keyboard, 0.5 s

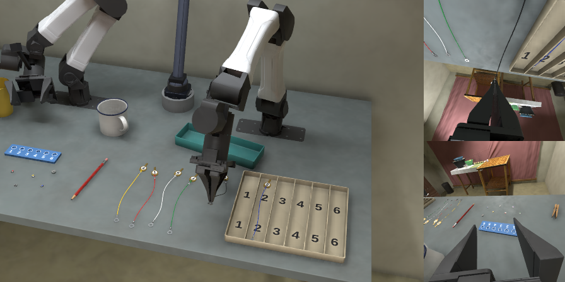R -480 805 1244, 11 33 -94, -99 1 -12, 75. L 19 846 919, -14 81 -57, 96 -1 -26, 2. Camera 1731, 1 60 80, 100 -2 0

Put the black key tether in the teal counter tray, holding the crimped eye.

L> a7 r101 w55 k1 e12 j1 x2
